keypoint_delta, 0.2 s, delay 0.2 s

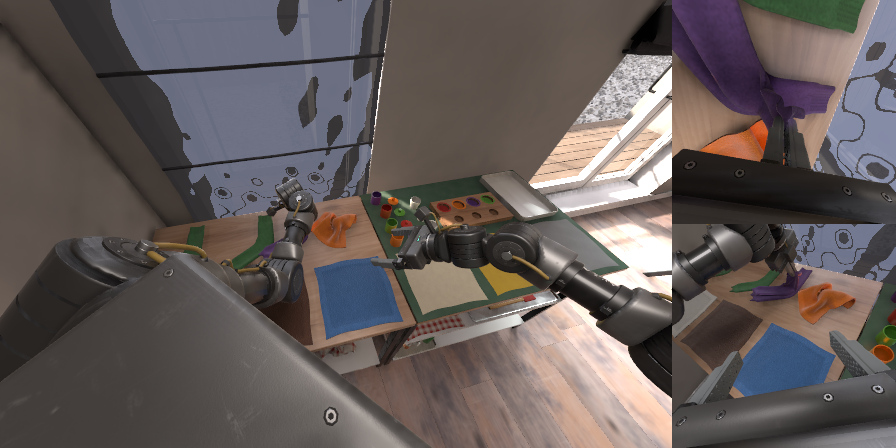R 138 531 384, -65 62 45, 57 0 82, 110. L -145 702 647, -1 94 35, -16 -35 92, 4. Base. Head 34 49. Camera 1500, 0 75 66, 100 0 0

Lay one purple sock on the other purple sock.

R500500500 L501507505496502492497498501 B500500500 E500500
